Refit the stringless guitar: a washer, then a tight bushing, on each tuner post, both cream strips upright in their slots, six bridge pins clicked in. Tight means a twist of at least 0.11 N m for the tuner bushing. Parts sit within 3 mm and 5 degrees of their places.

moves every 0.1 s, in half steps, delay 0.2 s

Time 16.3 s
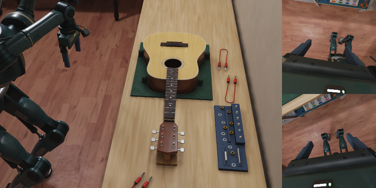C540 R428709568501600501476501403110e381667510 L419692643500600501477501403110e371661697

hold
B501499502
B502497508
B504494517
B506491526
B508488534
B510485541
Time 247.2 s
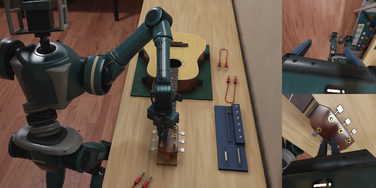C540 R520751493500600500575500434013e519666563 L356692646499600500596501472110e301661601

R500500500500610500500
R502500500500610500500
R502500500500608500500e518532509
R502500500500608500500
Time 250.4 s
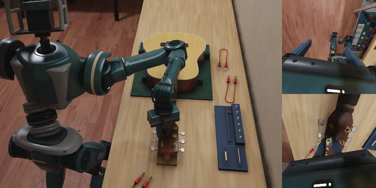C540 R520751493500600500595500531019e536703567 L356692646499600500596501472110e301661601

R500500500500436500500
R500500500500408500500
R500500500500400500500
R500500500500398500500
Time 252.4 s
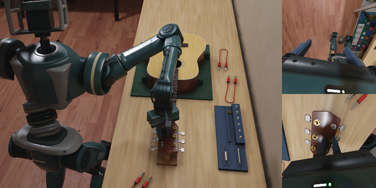C540 R520751494500600500416500445019e529683567 L356692646499600500596501472110e301661601

R498500500500398500500
R498500500500398500500
R500498500498398500500
R500500500498398500500
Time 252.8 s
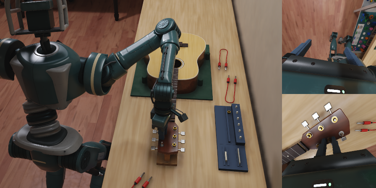C540 R520751494500600501479501402019e526676566 L356692646499600500596501472110e301661601

R500500500500398502500
R500500500500422502500
R500500500500462500500
R500500500
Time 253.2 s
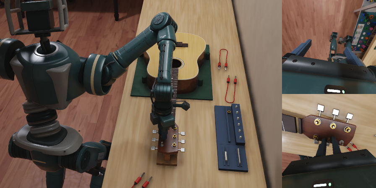C540 R520751493500600500551500414019e521669564 L356692646499600500596501472110e301661601

hold
hold
R500500500500502500481
hold
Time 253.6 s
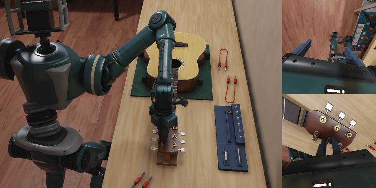C540 R520751493500600500559500419019e521669564 L356692646499600500596501472110e301661601

hold
hold
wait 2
R500500500500540500500
R500500500500582500500
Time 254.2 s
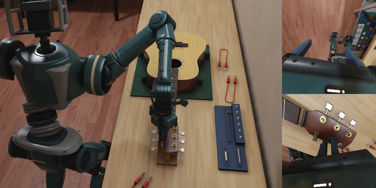C540 R520751494500600500558500419012e521669564 L356692646499600500596501472110e301661601

R500500500500598500500
R500500500500598500500e518530509
R500500500500598500500
R500500500500598500500
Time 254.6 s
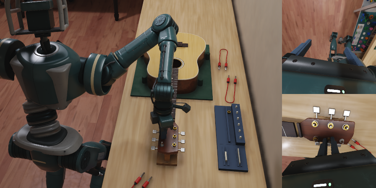C540 R520751493500600500504500400012e525676566 L356692646499600500596501472110e301661601

R500500500500600500500
R500500500500600500500
R500500500500598500500
R500500500500598500500
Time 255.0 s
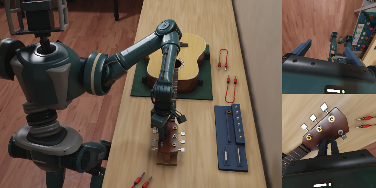C540 R520751493500600500435500424012e529683567 L356692646499600500596501472110e301661601

R500500500500598500500
R500500502500598500500
R502500502500600500500
R502500502500600498500
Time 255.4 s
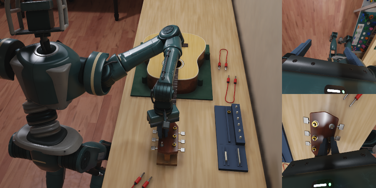C540 R520751493500600500401500488012e531689567 L356692646499600500596501472110e301661601

R502500502500598498500
R502500502500598500500
R502500502500598500500
R502500502500592498500
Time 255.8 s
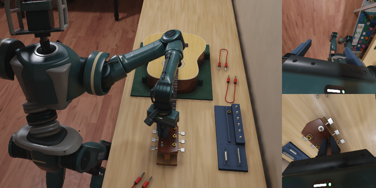C540 R520751493500600500419500559012e533693567 L356692646499600500596501472110e301661601

R502500500500558498500
hold
hold
hold
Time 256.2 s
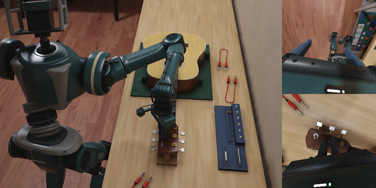C540 R520751493500600500460500592013e534696567 L356692646499600500596501472110e301661601

R502500500500544500500
R502500500500580500500
R502500500500560498500
R500500500500524498500
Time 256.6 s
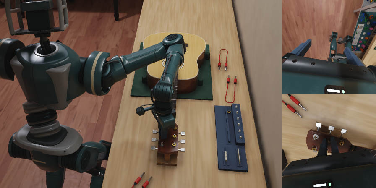C540 R520751493500600500481500598013e534698567 L356692646499600500596501472110e301661601

hold
hold
R498500500500500502510
R498500500500500502506
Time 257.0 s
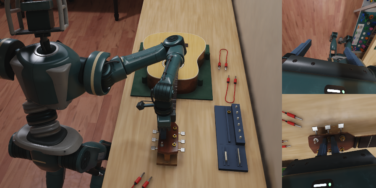C540 R520751493501600500499500600013e534698567 L356692646499600500596501472110e301661601

hold
hold
hold
hold
